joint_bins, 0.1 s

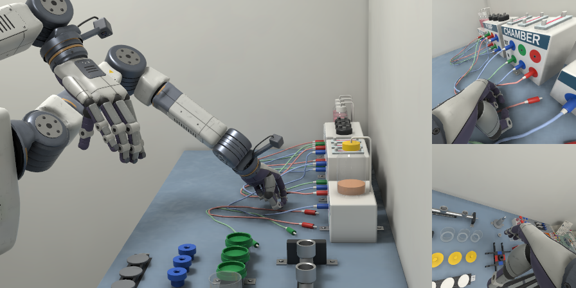R joints 124 8 -79 95 -92 101 -93, 445 76 345, 0 0 -100, 100 0 0, 96, tips 15 -12 123, 21 106 124, 4 106 125, -13 107 122, -28 104 102. L joints 43 114 -79 100 51 -48 136, 295 758 9, 39 10 -92, 33 -94 3, 5, tips 18 -33 106, 18 -61 107, 7 -43 70, -10 -40 65, -21 -40 58. Torso joints 625. Base. Camera 1240 -638 614, -61 75 -25, 78 62 -5

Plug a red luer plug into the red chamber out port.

128 128 128 128 128 128 128 255 128 128 128 128 128 128 128 128 128 128 128 128 128 128 128 128 126 129 126 125 130 126 19 128 128 128 128 129 128 128 128 129 128 128 128 128 128 128 128 128 128 128
